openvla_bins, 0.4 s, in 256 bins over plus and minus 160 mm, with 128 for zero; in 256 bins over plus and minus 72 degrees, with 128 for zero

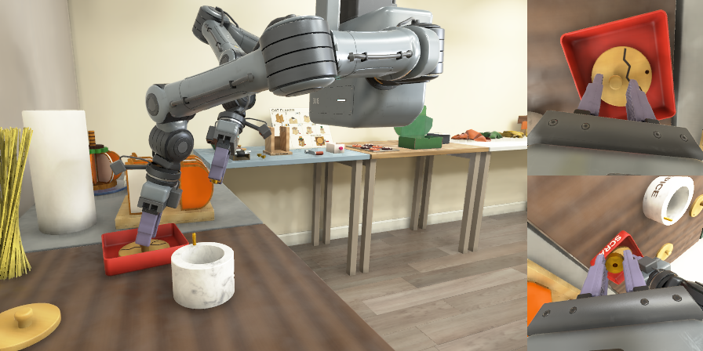R -110 2 784, -23 94 -26, 6 -25 -97, 27. L -248 126 716, -30 94 18, -6 -21 98, 37. Base. Camera 324, 0 -98 -21

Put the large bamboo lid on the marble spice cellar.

128 128 128 128 128 128 1 120 119 88 128 121 129 255 128 128 128
